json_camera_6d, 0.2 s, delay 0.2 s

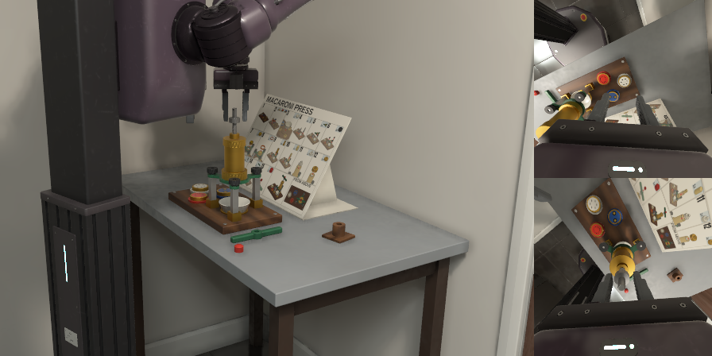R -81 -158 1742, -2 96 29, 99 -1 10, 37. L -214 -171 1901, -2 96 28, -7 -28 96, 47. Base. Camera 630, 2 -96 -29
{"right": {"position": [-0.081, -0.158, 1.742], "rotation": [-0.100, -0.287, 0.953, 0.995, -0.008, 0.102], "gripper": 0.037}, "left": {"position": [-0.214, -0.171, 1.901], "rotation": [-0.997, 0.003, -0.074, -0.071, -0.282, 0.957], "gripper": 0.047}, "base": [0.000, 0.000, 0.000]}

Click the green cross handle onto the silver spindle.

{"right": {"position": [-0.083, -0.159, 1.742], "rotation": [-0.097, -0.286, 0.953, 0.995, -0.007, 0.099], "gripper": 0.037}, "left": {"position": [-0.215, -0.171, 1.901], "rotation": [-0.997, 0.003, -0.074, -0.071, -0.283, 0.957], "gripper": 0.047}, "base": [0.000, 0.000, 0.000]}
